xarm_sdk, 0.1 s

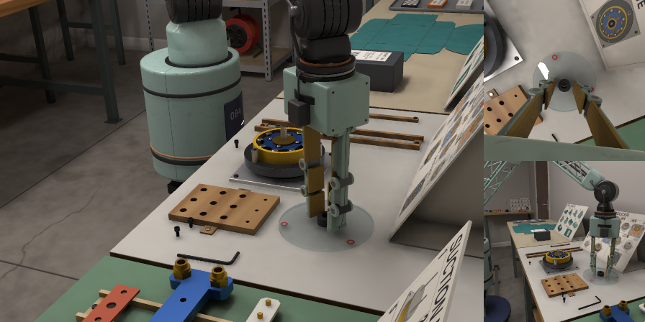R 638 -705 853, 0 0 -100, 82 -57 0, 46. Base. Camera 934 -1622 1413, -39 81 -43, 91 41 -6
arm.set_servo_cartesian([638.1, -704.8, 853.0, -179.8, 0.1, 55.0])
arm.set_gripper_position(220)
base.move(0.0, 0.0, 0.0)

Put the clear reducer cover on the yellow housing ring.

arm.set_servo_cartesian([638.3, -704.9, 852.8, -179.9, 0.1, 55.0])
arm.set_gripper_position(27)
base.move(0.0, 0.1, 0.0)
